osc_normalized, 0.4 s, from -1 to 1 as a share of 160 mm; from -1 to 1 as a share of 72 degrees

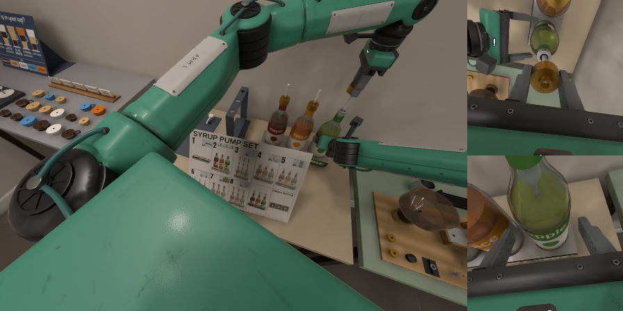R 697 -17 169, 74 22 -63, 28 -96 0, 90. L 736 3 377, 0 -1 -100, 95 30 -1, 36. Base. Head 35 54. Camera 117 41 691, 47 33 -82, 57 -82 0

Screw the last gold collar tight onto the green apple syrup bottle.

[0.168, 0.050, 0.000, 0.000, 0.000, 0.000, -0.64, 0.033, -0.046, -0.043, 0.000, 0.000, 0.000, 0.52, 0.000, 0.000, 0.000, 0.000, 0.000]
